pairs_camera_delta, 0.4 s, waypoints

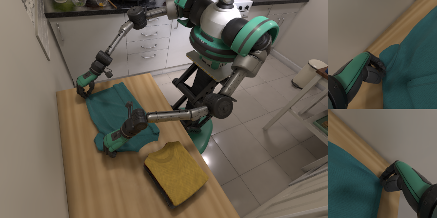R -406 -71 889, -20 71 68, -79 29 -54, 0, tips 12 47 121, 17 59 126, 4 56 126, -12 50 122, -27 51 110. L -212 169 733, -11 64 76, 94 -19 29, 0, tips 15 -45 121, 20 -59 125, 5 -56 124, -12 -53 122, -27 -55 110. Base. Camera 1485, 11 -64 -76

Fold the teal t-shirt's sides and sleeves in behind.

R: position x=-1 y=+0 z=-1 rotation rx=+0.1 ry=+0.0 rz=+0.0 thumb thumb_x=+6 thumb_y=+23 thumb_z=-12 index index_x=+2 index_y=-20 index_z=-8 middle middle_x=+1 middle_y=-10 middle_z=-5 ring ring_x=+0 ring_y=+0 ring_z=+0 little little_x=+0 little_y=+1 little_z=+0 | L: position x=+2 y=+2 z=+0 rotation rx=+0.0 ry=+0.3 rz=-0.3 thumb thumb_x=+4 thumb_y=-23 thumb_z=-12 index index_x=+0 index_y=+19 index_z=-7 middle middle_x=+0 middle_y=+7 middle_z=-3 ring ring_x=+0 ring_y=+1 ring_z=+0 little little_x=+0 little_y=+1 little_z=+0 | base forward=+0 left=+0 turn_left=+0.0
